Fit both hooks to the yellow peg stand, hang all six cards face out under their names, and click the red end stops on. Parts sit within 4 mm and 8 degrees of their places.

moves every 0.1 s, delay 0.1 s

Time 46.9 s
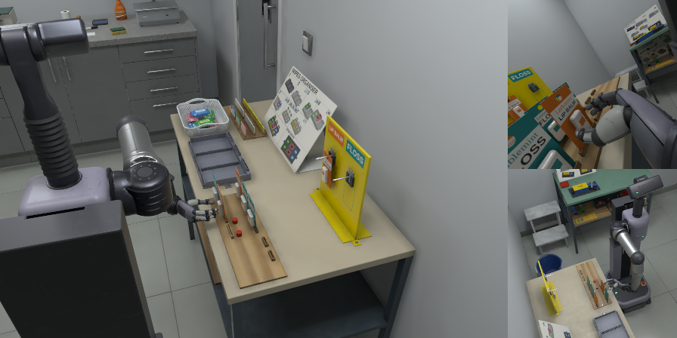C534 R465713505595509530530500404034t512516604i520563605m506562605r492534555e414639501

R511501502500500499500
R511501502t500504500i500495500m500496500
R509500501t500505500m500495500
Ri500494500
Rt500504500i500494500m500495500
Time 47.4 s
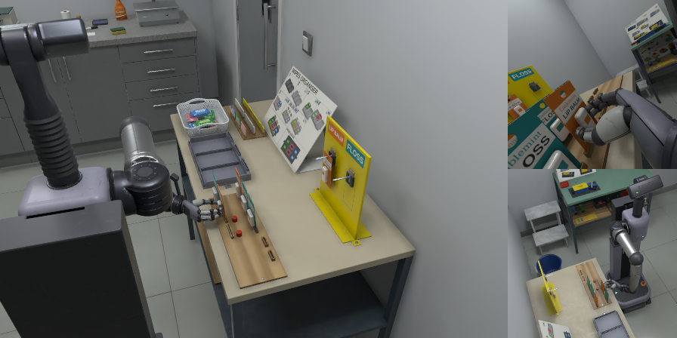C534 R469713506595508529530500404028t513519604i520559605m506559605r492534555e416640502

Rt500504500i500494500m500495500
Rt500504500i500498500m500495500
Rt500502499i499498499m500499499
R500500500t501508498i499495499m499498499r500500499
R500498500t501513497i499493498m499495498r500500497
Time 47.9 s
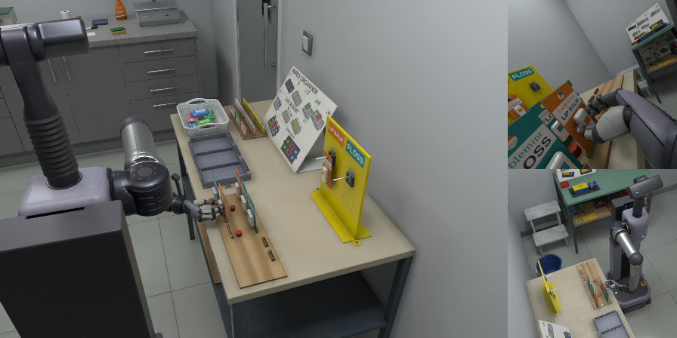C534 R470713506595508529530500404021t513521605i520555606m506555605r492534555e416640502

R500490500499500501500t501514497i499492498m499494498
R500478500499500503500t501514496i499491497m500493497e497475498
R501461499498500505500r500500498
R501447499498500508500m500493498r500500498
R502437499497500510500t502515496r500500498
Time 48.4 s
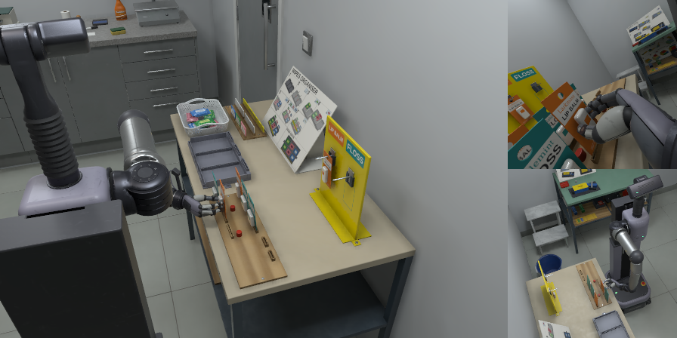C534 R470707506595512529530500405019t512522604i520554605m505554605r492534552e416633501

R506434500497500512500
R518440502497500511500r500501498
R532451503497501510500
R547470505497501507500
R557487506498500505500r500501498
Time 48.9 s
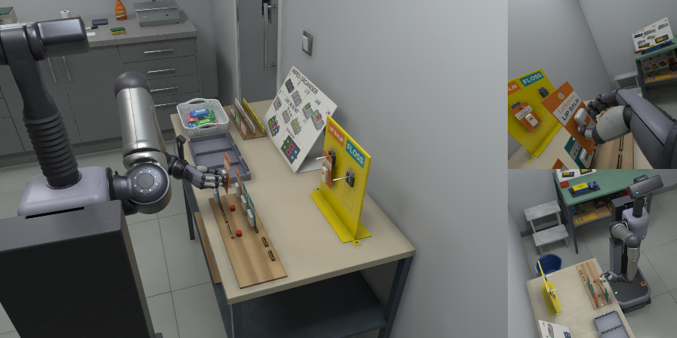C534 R474684507592527529530500405019t512522604i520553605m505554605r492534549e424603493

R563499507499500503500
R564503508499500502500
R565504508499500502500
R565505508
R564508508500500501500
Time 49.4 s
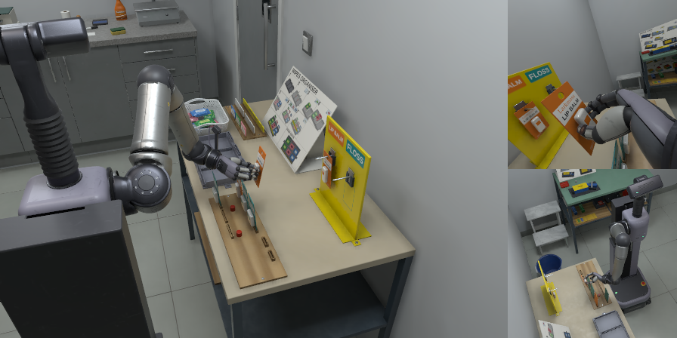C534 R502680511590535527529500404019t512522604i520553605m505554605r492536547e439601494

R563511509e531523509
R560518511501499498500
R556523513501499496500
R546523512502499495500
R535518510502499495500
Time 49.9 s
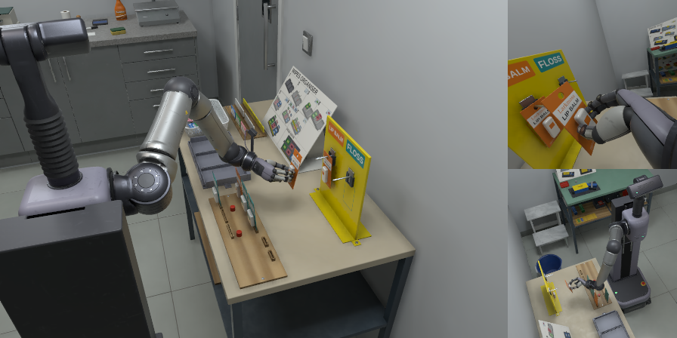C534 R529686515590535527529500404019t512522604i520553605m505554605r492536547e453612498

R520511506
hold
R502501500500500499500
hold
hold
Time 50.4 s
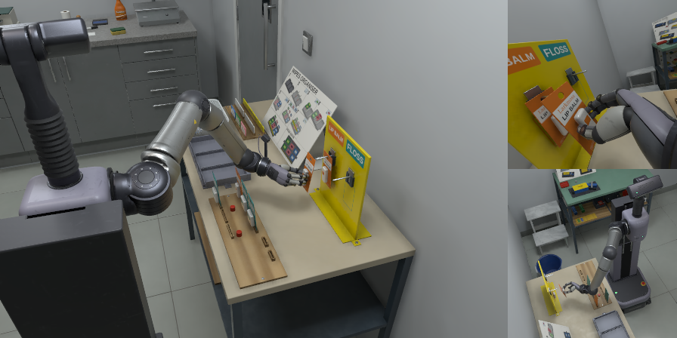C534 R538691518591530528530500405019t512522604i520553605m505554605r492536547e458621500

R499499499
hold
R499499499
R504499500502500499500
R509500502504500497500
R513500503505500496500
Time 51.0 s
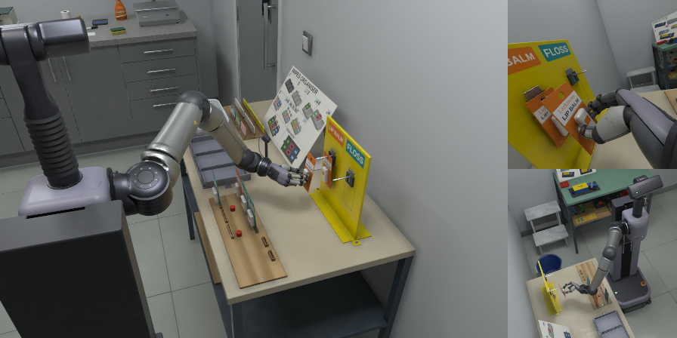C534 R539691518591529528530500404019t512522604i520553605m505554605r492536547e458621500

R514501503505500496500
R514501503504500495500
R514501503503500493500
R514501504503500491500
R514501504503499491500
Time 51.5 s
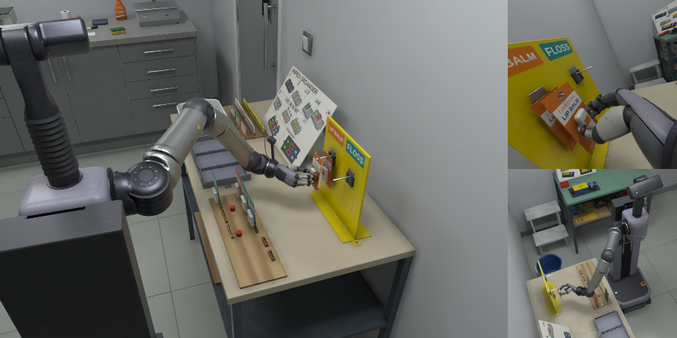C534 R546692520593520530530504405019t512522604i520553605m505554605r492536547e461627501

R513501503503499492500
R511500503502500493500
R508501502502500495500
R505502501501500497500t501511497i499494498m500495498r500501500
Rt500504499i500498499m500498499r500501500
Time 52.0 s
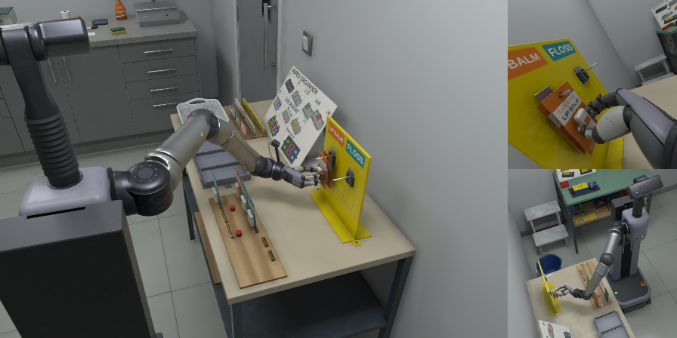C534 R551692522595509530530504405019t512522604i520553605m505554605r492536547e463635501

R500501499t500499500i500501500m500501500r500499500
Rt500498500i500502500m500502500r500499500
Rt500497500i500503500m500503500
Rt500496500i500504500m500504500
Rt500493500i500509500m500508500r500499504
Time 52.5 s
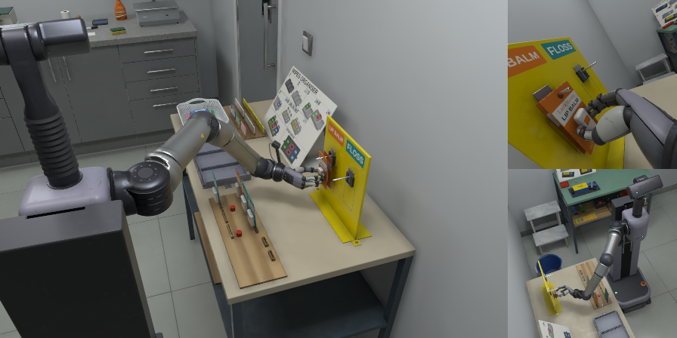C534 R551693522595508531530504405025t512519604i520556605m506557605r492535547e463636501

Rt500495500r500498505
Rr500498505
Rr500500505
R497497499499500502500
R494494498497500506500t501500500
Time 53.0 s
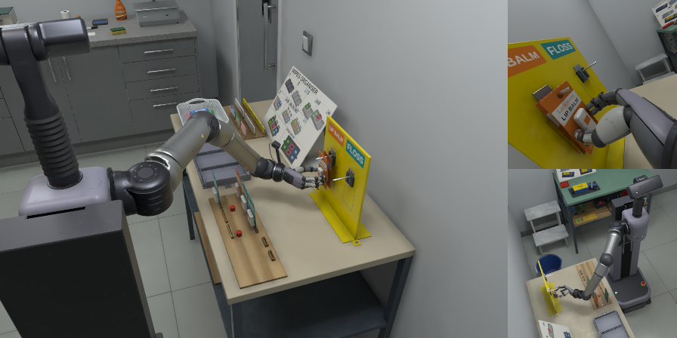C534 R551693522595509531530504405038t512514604i521565605m506564605r492533554e463636501

R489490497495500511500r500500501
R485487495493500516500
R478486494492500518500t500495500i499505500m500505500
R469486494492500518500e492456491
R458489496494500514500t500496500e484463494
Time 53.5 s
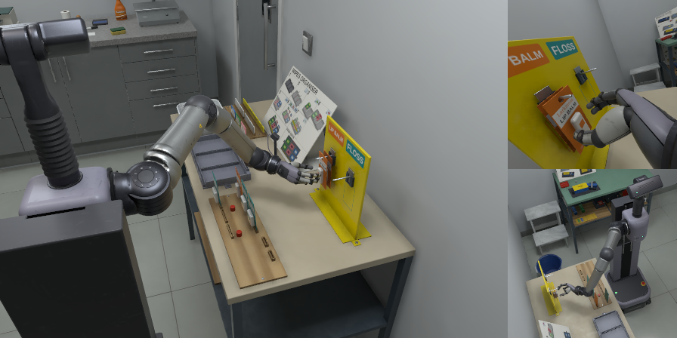C534 R545690520591529529530501405043t513511604i520567605m506567605r492534555e463624500

R447493498
R439498500
R436500500500501499500
R435501500501501498500
R435501500501501497500
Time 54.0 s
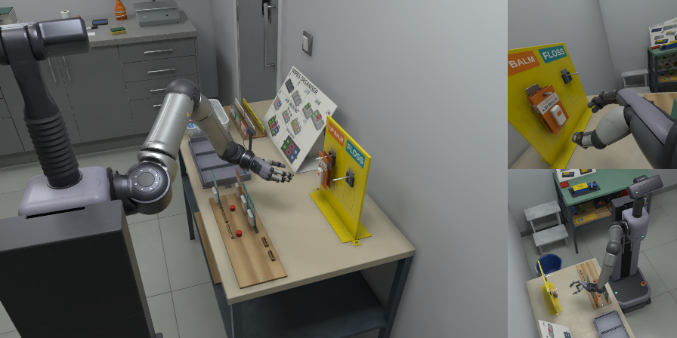C534 R524688520588539528530500405048t513509604i520569605m506569605r492534555e452612499

R435501500
R435501500500500498500
R435501500501500498500
R435501500501500497500e464502500
R435501500e464504499
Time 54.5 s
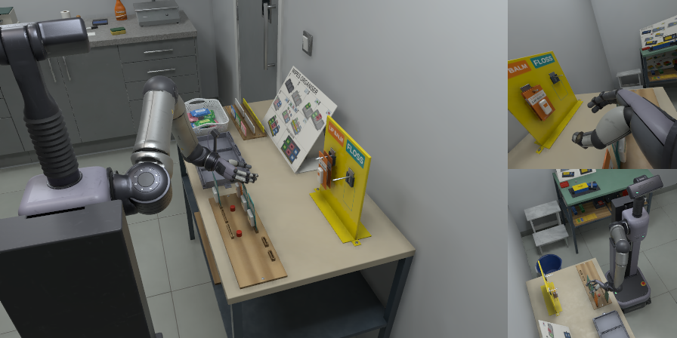C534 R494689520589535528530501405048t513509604i520569605m506569605r492534555e438610499

R435501500500500498500
R435502500501500498500
R435503500501500497500
R440512501502501495500
R449526501503501491500
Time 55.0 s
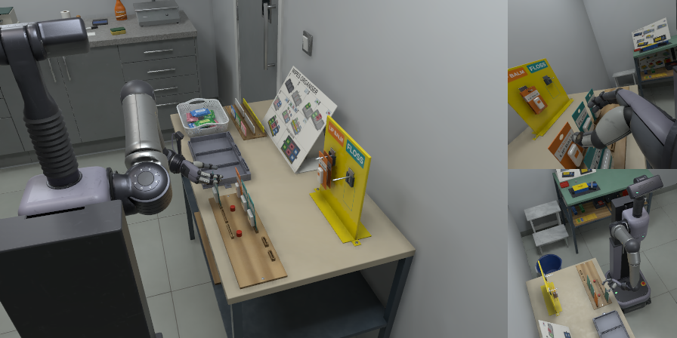C534 R466690521590532529530500405048t513509604i520569605m506569605r492534555e423612498

R465542502504500487500
R484554502505500484500
R502553503505500485500
R513541503503499490500
R515525503502499495500
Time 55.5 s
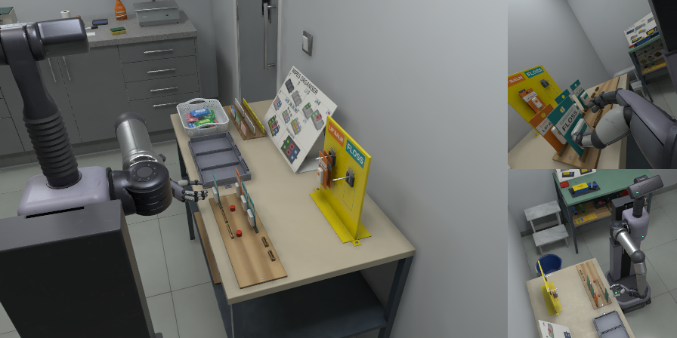C534 R455706522595513529529500404048t513509604i520569605m506569605r492534555e414637501

R510511501
R504504500
hold
hold
hold
R505499501
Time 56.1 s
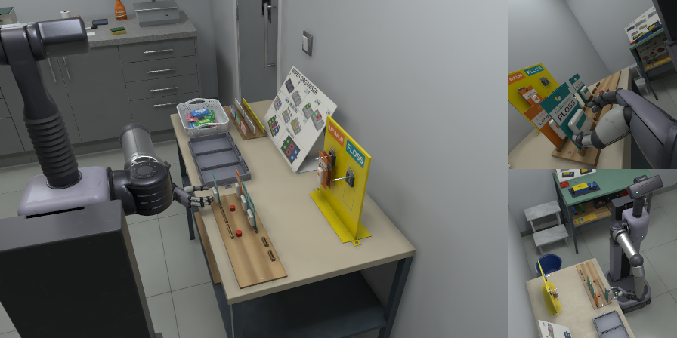C534 R459713523595509530530500405048t513509604i520569605m506569605r492534555e415645501

R509499502
R512500503499500500500
R512500502t500505500i500496500m500496500
R509500501t500506500i500495500m500495500
R505500501t500506500i500495500m500495500
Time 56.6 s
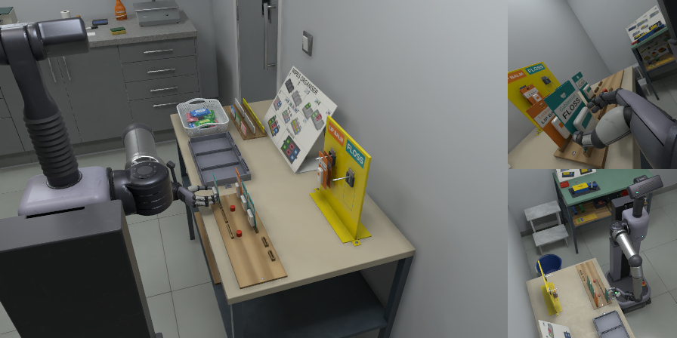C534 R463713524595509530530500405044t513511604i520567605m506567605r492534555e417646502

Rt500505500i500495500m500495500
Rt500499500i500495500m500498500
R500499499t500504499i500498499m499498499
Rt500510498i500497499m499496498r500500498
Rt501515497i499495499m499494498
